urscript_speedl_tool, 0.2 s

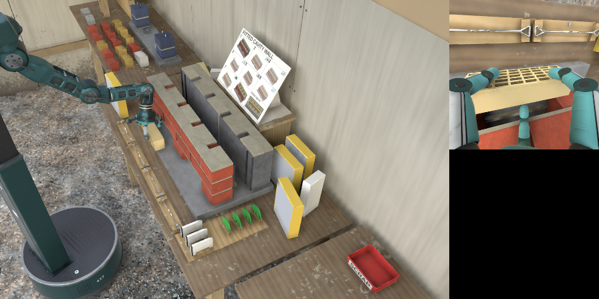R -384 1380 1625, -5 96 26, 5 -26 96, 96, tips 0 -56 152, 49 28 152, -49 28 153. Base. Camera 2245, 0 68 73, 100 0 0

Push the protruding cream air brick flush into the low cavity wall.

speedl(in_tool([0.016, 0.016, -0.082, 0.00, 0.00, -0.02]), a=5)
rq_move(91)
set_thumb([0.000, 0.000, 0.000])
set_index([0.000, 0.000, 0.000])
set_middle([0.000, 0.000, 0.000])
set_base([0.000, 0.000, 0.00])
